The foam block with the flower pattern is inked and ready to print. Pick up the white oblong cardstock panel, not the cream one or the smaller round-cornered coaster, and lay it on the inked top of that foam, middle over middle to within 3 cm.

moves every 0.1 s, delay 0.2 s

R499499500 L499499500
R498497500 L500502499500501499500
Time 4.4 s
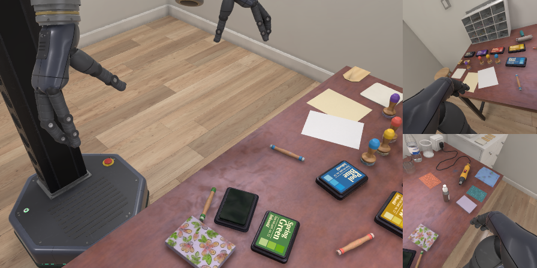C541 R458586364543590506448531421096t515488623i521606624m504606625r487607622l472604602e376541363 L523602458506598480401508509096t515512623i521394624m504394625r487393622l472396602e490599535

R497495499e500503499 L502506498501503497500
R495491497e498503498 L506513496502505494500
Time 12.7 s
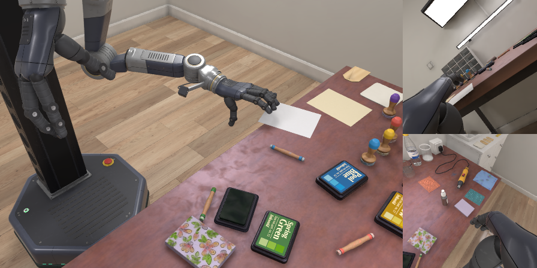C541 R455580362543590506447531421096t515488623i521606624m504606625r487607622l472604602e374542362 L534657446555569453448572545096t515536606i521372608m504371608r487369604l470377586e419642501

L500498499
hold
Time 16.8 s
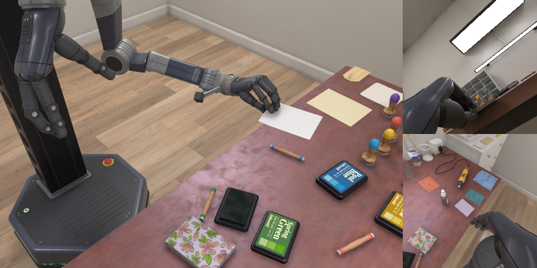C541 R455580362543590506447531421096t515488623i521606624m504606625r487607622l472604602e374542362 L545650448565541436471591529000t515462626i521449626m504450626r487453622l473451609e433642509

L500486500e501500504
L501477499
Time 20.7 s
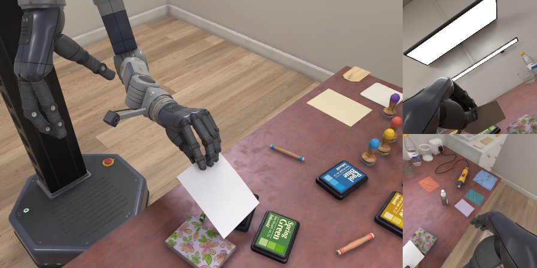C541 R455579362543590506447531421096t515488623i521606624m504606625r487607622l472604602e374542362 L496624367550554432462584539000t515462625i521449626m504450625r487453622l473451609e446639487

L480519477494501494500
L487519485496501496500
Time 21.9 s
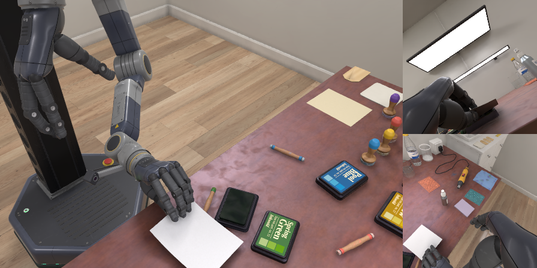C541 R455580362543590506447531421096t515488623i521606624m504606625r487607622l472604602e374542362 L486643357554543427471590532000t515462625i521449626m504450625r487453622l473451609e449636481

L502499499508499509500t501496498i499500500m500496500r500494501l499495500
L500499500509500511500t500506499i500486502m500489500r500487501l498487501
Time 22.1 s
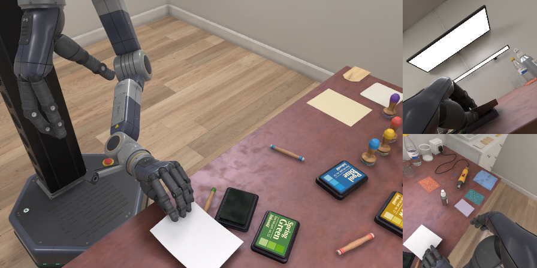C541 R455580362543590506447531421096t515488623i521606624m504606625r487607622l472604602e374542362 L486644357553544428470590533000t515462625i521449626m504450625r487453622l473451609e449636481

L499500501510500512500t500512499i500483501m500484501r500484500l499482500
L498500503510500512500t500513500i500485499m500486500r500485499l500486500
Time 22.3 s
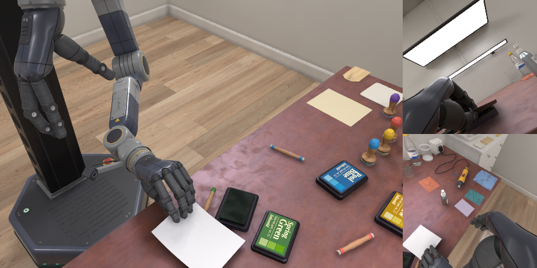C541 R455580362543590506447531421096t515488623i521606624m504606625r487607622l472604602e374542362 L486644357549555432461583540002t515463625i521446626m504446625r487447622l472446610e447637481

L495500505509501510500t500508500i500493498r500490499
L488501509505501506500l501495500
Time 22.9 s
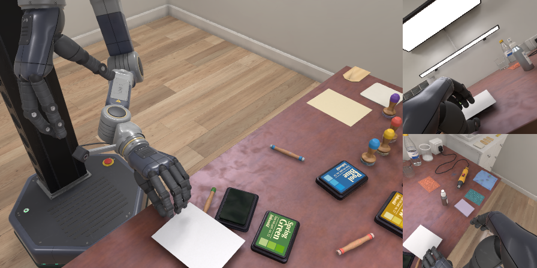C541 R455580361543590506447531421096t515488623i521606624m504606625r487607622l472604602e374542362 L480644362539570440450571550028t515475624i521432625m504432625r487431621l472430610e443638483

L485475528503504497500
L484472530503504496500
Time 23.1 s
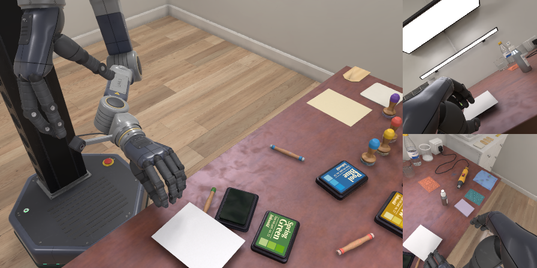C541 R455580362543590506447531421096t515488623i521606624m504606625r487607622l472604602e374542362 L477640367538571441452570553028t515475624i521432625m504432625r487431621l472429610e441640489

L485472529504504497500
L487477524503504498500
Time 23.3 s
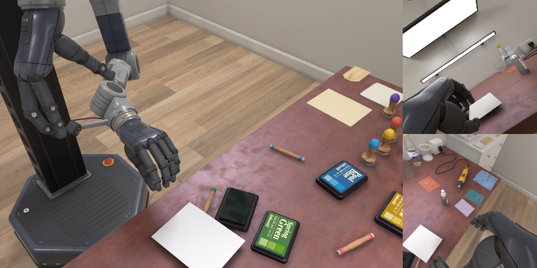C541 R455580362543590506447531421096t515488623i521606624m504606625r487607622l472604602e374542362 L474633374539571441456570556028t515475624i521432625m504432625r487431621l472429610e438641494

L490484518502503498500
L495492510
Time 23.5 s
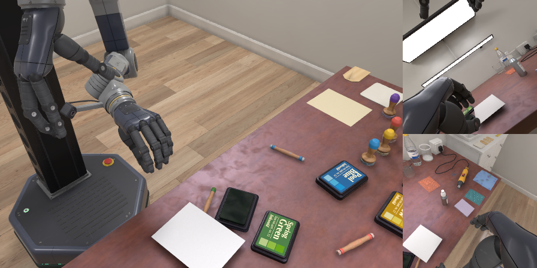C541 R454579362543590506448531421096t515488623i521606624m504606625r487607622l472604602e374542362 L471628379538572441459570559028t515475624i521432625m504432625r487431621l472429610e436642497

hold
L500499501
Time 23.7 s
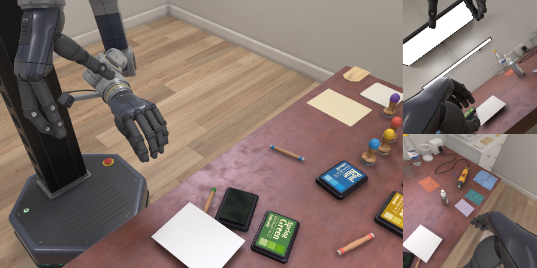C541 R455580362543590506447531421096t515488623i521606624m504606625r487607622l472604602e374542362 L470626382538572442461570560028t515475624i521432625m504432625r487431621l472429610e436642498

hold
L499499501
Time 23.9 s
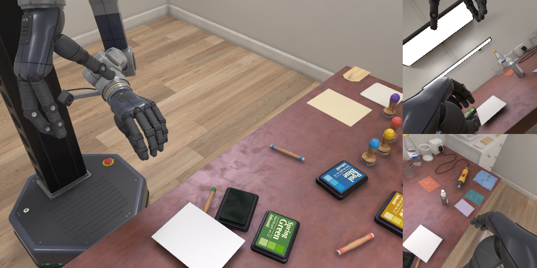C541 R455580362543590506447531421096t515488623i521606624m504606625r487607622l472604602e374542362 L470626382538572442460569560028t515475624i521432625m504432625r487431621l472429610e436642498

hold
hold
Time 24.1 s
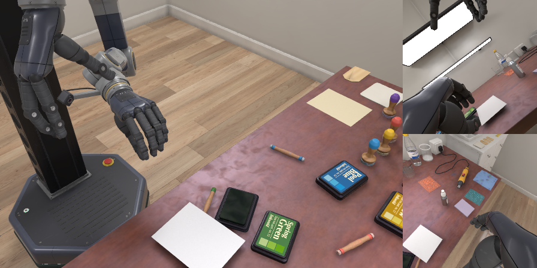C541 R455580362543590506447531421096t515488623i521606624m504606625r487607622l472604602e374542362 L470626382538572442460569560028t515475624i521432625m504432625r487431621l472429610e436642498

hold
hold
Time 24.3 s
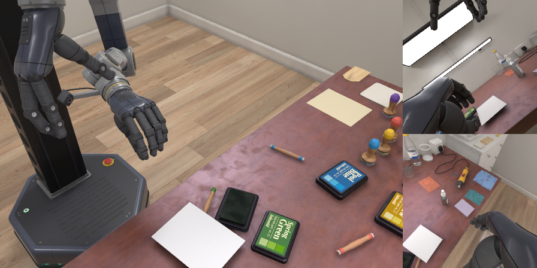C541 R455580362543590506447531421096t515488623i521606624m504606625r487607622l472604602e374542362 L470626382538572442460569560028t515475624i521432625m504432625r487431621l472429610e436642498

hold
hold
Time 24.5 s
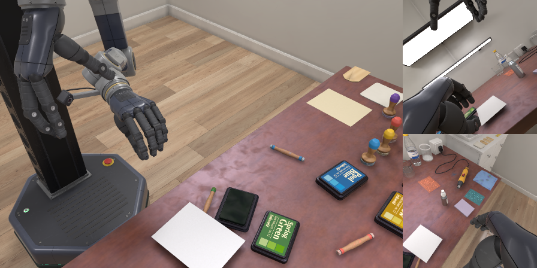C541 R455580362543590506447531421096t515488623i521606624m504606625r487607622l472604602e374542362 L470626382538572442460569560028t515475624i521432625m504432625r487431621l472429610e436642498

done
